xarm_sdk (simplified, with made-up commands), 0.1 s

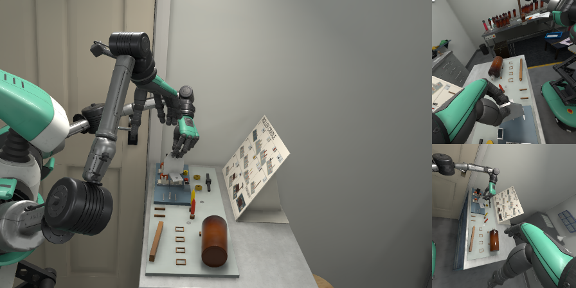R 404 -169 1305, 0 -1 -100, 70 71 -1, 96, tips 15 -12 123, 21 106 124, 4 106 125, -13 107 122, -28 104 102. L 561 271 1045, -31 -7 -95, -21 98 0, 0, tips 14 -38 124, 23 -52 125, 6 -53 125, -10 -43 56, -22 -42 50. Base. Camera 260 -1162 1648, 28 89 -35, 96 -26 10
right.set_servo_cartesian([404.0, -168.9, 1304.7, -179.4, 0.4, 135.6])
right.set_gripper_position(850)
right.move_thumb(14.9, -12.1, 123.1)
right.move_index(21.1, 105.7, 124.2)
right.move_middle(4.0, 106.3, 125.3)
right.move_ring(-12.5, 106.7, 121.6)
right.move_little(-28.1, 104.4, 102.2)
left.set_servo_cartesian([561.2, 271.1, 1045.1, 179.9, -18.2, -167.7])
left.set_gripper_position(0)
left.move_thumb(14.4, -38.5, 123.5)
left.move_index(23.2, -51.8, 125.4)
left.move_middle(5.8, -53.0, 124.9)
left.move_ring(-9.8, -42.8, 55.6)
left.move_little(-21.9, -41.7, 50.5)
base.move(0.0, 0.0, 0.0)

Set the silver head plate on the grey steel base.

right.set_servo_cartesian([403.7, -168.8, 1304.9, -179.4, 0.4, 135.6])
right.move_thumb(14.9, -12.0, 123.1)
left.set_servo_cartesian([557.2, 275.0, 1031.7, 179.9, -18.7, -177.7])
left.move_thumb(20.9, -78.9, 99.0)
left.move_index(18.0, -29.9, 113.4)
left.move_middle(4.2, -33.0, 112.7)
left.move_ring(-9.9, -43.0, 55.5)
left.move_little(-21.5, -41.8, 50.4)
